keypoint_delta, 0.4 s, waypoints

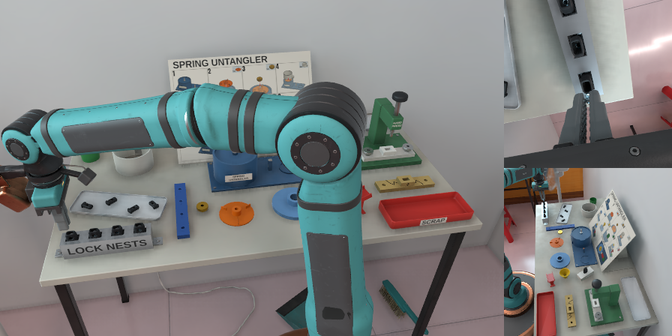R -411 676 702, 0 100 0, 17 0 -98, 6. Base. Camera 771, 0 60 80, 100 0 0

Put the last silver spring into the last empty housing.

R507509501500500505501500496 B500500500
